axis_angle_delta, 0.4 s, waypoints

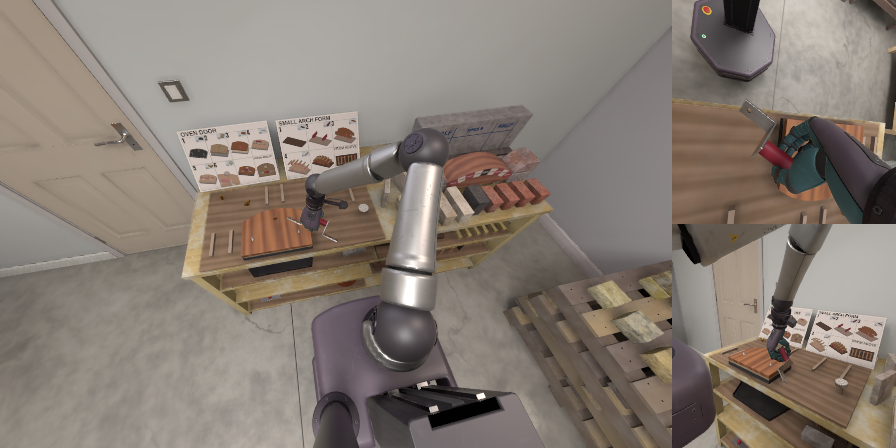R 550 105 919, 55 -18 -81, -67 49 -56, 20, tips 16 30 124, 21 66 125, 4 65 125, -13 64 121, -28 63 109. Base. Camera 13 140 1681, 55 -11 -83, -20 -98 0

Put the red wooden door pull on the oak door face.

position: 0.5 8.4 1.3; rotation: -0.48 -0.73 0.49 23.2; gripper: 0.5; thumb: -0.2 2.5 -1.0; index: 0.0 -1.5 -0.5; middle: 0.0 -0.9 -0.4; ring: 0.0 -0.4 -0.1; little: 0.0 -0.1 0.0
base: 0.1 0.0 0.0
